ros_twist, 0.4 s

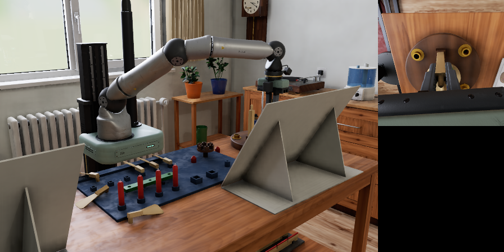R 553 412 127, 0 0 -100, 100 8 0, 15. Base. Camera 1387 -678 431, -75 61 -26, 63 77 -1

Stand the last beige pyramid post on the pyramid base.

twist: {linear: {x: 0.000, y: 0.000, z: -0.003}, angular: {x: 0.00, y: 0.00, z: 0.00}}
gripper: {position: 0.026}
cmd_vel: {linear: {x: 0.000, y: 0.000}, angular: {z: 0.000}}
